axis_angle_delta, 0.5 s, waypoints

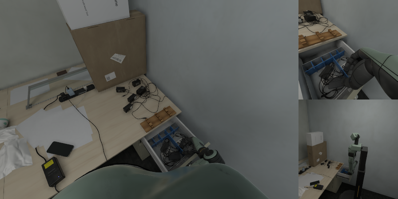R 154 -404 204, 28 30 -91, 43 -89 -17, 40, tips 19 27 149, 31 85 150, 8 85 150, -14 48 80. Base. Head -39 50. Camera 89 -48 1040, 49 -40 -77, -63 -78 0

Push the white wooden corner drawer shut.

position: -4.1 -3.0 0.7; rotation: 0.11 -0.19 -0.98 33.4; gripper: 4.0; thumb: 0.0 -0.1 0.0; index: 0.0 0.0 0.0; middle: 0.0 0.0 0.0; ring: 0.0 0.1 0.0
base: 0.0 0.0 0.0
